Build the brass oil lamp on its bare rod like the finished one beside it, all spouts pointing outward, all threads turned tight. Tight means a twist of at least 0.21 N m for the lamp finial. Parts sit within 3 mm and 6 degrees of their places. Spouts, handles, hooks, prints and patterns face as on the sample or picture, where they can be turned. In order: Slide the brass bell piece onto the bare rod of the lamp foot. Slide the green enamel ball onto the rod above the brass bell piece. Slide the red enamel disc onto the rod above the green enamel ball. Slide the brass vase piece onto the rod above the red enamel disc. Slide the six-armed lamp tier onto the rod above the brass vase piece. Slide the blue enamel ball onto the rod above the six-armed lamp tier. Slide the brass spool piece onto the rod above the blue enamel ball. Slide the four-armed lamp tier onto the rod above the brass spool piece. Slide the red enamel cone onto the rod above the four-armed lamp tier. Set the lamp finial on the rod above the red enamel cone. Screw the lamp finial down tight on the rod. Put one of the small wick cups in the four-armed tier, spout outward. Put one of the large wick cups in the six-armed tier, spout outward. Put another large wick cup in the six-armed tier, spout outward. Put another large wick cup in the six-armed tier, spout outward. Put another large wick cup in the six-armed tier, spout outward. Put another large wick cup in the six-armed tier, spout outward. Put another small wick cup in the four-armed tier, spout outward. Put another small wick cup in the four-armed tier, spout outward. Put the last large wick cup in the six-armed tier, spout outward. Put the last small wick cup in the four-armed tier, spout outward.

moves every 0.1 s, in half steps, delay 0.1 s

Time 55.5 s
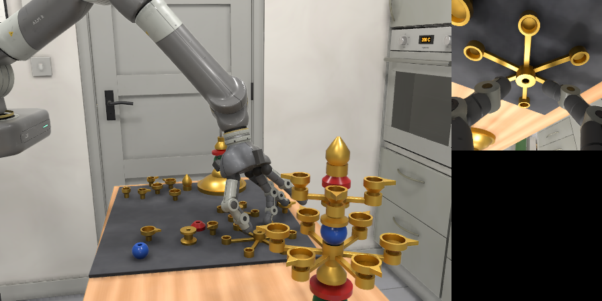C514 R516599469521594474578500563035t500469676i530625657m500528678r470624657e430468501

R504516495t500505500m500495500
Rt500505500m500495500
Rt500499500m500495500
Rt500499500m500495500
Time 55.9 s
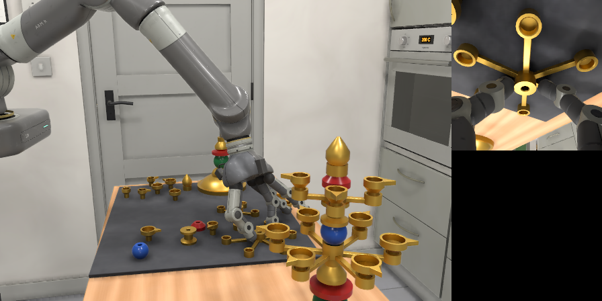C514 R517602468522594474578500563026t500474676i530625657m500523678r470624657e431469501

Rm500495500
Rm500495500
R498498499t500502499m500498499
R495486502t500509497i500496503m500488495r500497503
R492466510499498502500t500516495i500493506m500478490r500493506
